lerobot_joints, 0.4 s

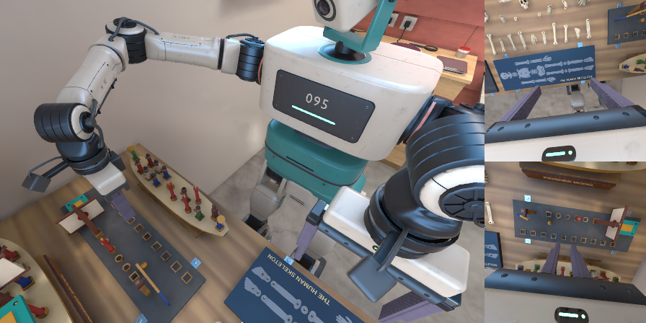R joints 104 47 -105 91 -80 85 43, 503 -264 159, -1 1 -100, -1 -100 -1, 27. L joints 106 48 -82 117 -71 103 -108, 370 190 266, 0 0 -100, 0 -100 0, 128. Torso joints 330. Base. Camera 560 134 644, -55 -42 -72, -63 78 3
{"right_j1.pos": 104.4, "right_j2.pos": 46.8, "right_j3.pos": -105.1, "right_j4.pos": 90.9, "right_j5.pos": -79.6, "right_j6.pos": 85.3, "right_j7.pos": 43.1, "right_grip.pos": 21, "left_j1.pos": 106.4, "left_j2.pos": 48.4, "left_j3.pos": -81.8, "left_j4.pos": 117.0, "left_j5.pos": -70.6, "left_j6.pos": 102.9, "left_j7.pos": -108.3, "left_grip.pos": 100, "t1.pos": 329.9, "forward.pos": 0.0, "left.pos": 0.0, "turn_left.pos": 0.0}

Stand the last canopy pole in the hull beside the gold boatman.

{"right_j1.pos": 95.9, "right_j2.pos": 39.0, "right_j3.pos": -105.4, "right_j4.pos": 69.2, "right_j5.pos": -81.3, "right_j6.pos": 80.5, "right_j7.pos": 29.6, "right_grip.pos": 21, "left_j1.pos": 106.4, "left_j2.pos": 48.4, "left_j3.pos": -81.8, "left_j4.pos": 117.1, "left_j5.pos": -70.5, "left_j6.pos": 102.9, "left_j7.pos": -108.3, "left_grip.pos": 100, "t1.pos": 329.9, "forward.pos": 0.0, "left.pos": -0.1, "turn_left.pos": 0.0}
